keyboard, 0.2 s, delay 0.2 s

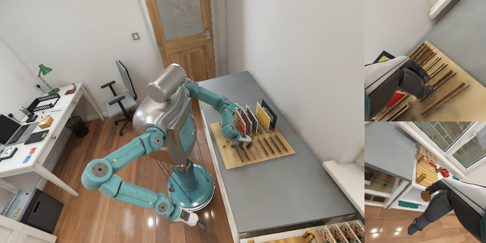R -136 913 266, 0 100 0, 93 0 -38, 96, tips 15 -12 123, 21 106 124, 4 106 125. L 224 1017 732, 0 100 0, -99 0 -15, 18, tips 15 -31 125, 21 -63 126, 4 -64 125. Base. Camera 1076, -14 68 72, 98 20 0

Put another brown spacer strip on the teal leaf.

L> a1 f5 s1 x4 thumb 0 -5 0 index 0 3 0 middle 0 3 0
